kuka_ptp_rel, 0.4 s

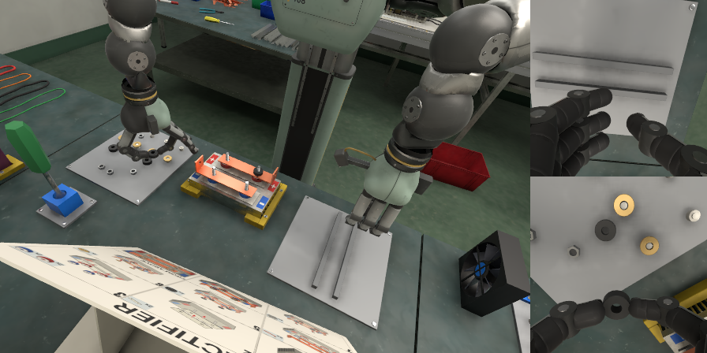R joints 103 30 -119 91 -68 11 1, 571 -188 70, 0 0 -100, -87 50 0, 18, tips 0 -20 129, 23 91 139, 0 15 131, -23 87 140. L joints 111 47 -118 104 -74 11 148, 525 281 119, 0 -1 -100, -100 -5 0, 13, tips 0 16 145, 23 -15 146, 0 -15 147, -23 -15 147. Torso joints 726. Base. Camera 903 200 517, -66 -23 -72, -44 89 12

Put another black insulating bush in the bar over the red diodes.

R: PTP_REL {A1 3.62, A2 -4.01, A3 3.64, A4 7.93, A5 -2.48, A6 1.52, A7 9.35}
R: GRIP(2.7)
L: PTP_REL {A1 0.10, A2 -0.03, A3 0.02, A4 -0.07, A5 -0.10, A6 0.13, A7 -0.05}
L: GRIP(14.4)
SET_torso({t1 -0.9})
